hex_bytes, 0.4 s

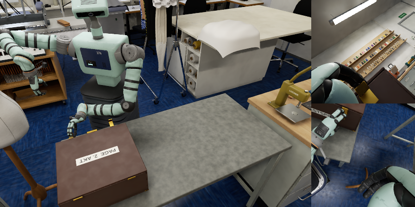R -645 611 953, 11 79 61, -14 62 -77, 34, tips 12 16 104, 18 63 105, 3 63 105. L -475 796 767, 0 55 -83, 0 83 55, 50, tips 13 -8 104, 18 -70 105, 3 -71 105. Base. Camera 935, -1 61 80, 100 2 0

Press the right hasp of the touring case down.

8008008008008008009368008008008008008008008008007F686385B80080080060880080080080080080080D80380D800800800
